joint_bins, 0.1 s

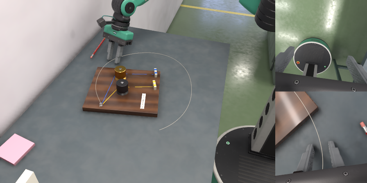R joints 77 137 -99 104 102 -51 -19, 146 -777 18, 33 -11 -94, -32 -95 0, 31. L joints 115 11 -92 80 114 -97 70, 577 -29 287, 0 0 -100, 0 -100 0, 110. Torso joints 566. Camera 925 -415 603, -71 -24 -67, -32 95 1

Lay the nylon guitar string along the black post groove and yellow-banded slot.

128 128 128 128 128 128 128 0 128 128 128 128 128 128 128 255 128
